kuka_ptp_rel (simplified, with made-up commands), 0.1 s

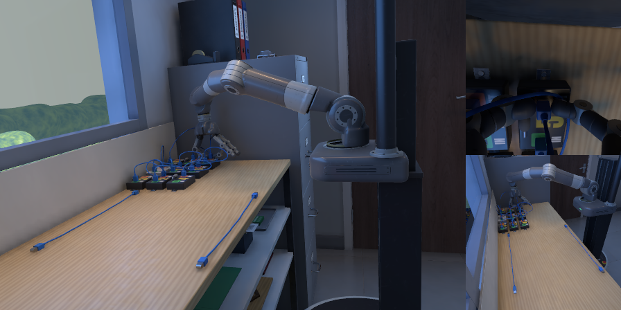R joints -7 65 -62 68 -99 -95 -23, 667 -267 32, -8 2 -100, -100 -2 8, 17, tips 0 -21 156, 30 120 161, 0 19 159, -30 120 161. Torso joints 708. Base. Camera -11 1330 378, 33 -92 -19, -94 -32 -9

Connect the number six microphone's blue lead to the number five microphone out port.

PTP_REL {A1 -0.30, A2 -0.44, A3 -0.35, A4 0.28, A5 -0.20, A6 0.01, A7 -0.06}
GRIP(27.2)
